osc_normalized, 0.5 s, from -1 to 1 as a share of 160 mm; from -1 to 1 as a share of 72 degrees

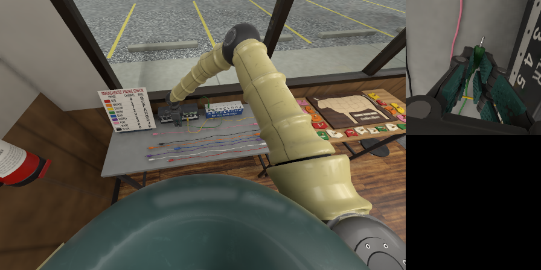R 768 107 60, 1 1 -100, 99 -11 1, 12. Base. Head -6 55. Camera 120 -8 826, 57 -6 -82, -10 -99 0

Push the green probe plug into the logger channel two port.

[-0.122, 0.147, 0.217, -0.001, 0.002, -0.415, 1.00, 0.000, 0.000, 0.000, 0.000, 0.000]
